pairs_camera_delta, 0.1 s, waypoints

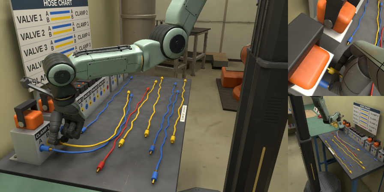R -267 155 715, -24 97 1, 21 4 98, 0, tips 23 42 129, 24 68 131, 8 54 75, -14 52 67. Base. Camera 462, 0 -92 -39

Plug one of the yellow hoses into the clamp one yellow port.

position x=-3 y=-1 z=+0 rotation rx=-0.4 ry=+0.7 rz=-0.4 grip=-1 thumb thumb_x=+2 thumb_y=+11 thumb_z=-5 index index_x=+2 index_y=-11 index_z=-6 middle middle_x=+0 middle_y=+0 middle_z=+1 ring ring_x=+0 ring_y=+0 ring_z=-1 | base forward=+0 left=+0 turn_left=+0.0
